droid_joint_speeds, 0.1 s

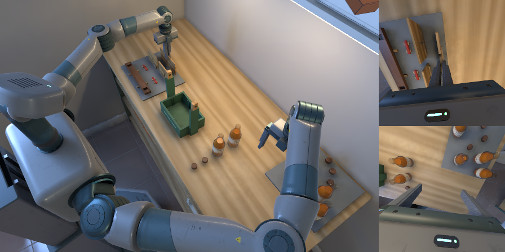R joints 113 53 -101 88 -77 98 -145, 630 -400 268, 0 0 -100, 0 -100 0, 128. L joints 88 40 -88 49 -92 90 -88, 763 469 95, 0 0 -100, 99 -12 0, 5. Torso joints 714. Base. Camera 150 -495 1034, 35 43 -83, 78 -63 0

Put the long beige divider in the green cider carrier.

[0.00, 0.00, 0.00, 0.00, 0.00, 0.00, 0.00, 0.00, 0.17, 0.02, 0.02, 0.17, 0.02, 0.18, 0.15, 1.00, 0.000, 0.000, 0.000, 0.00]
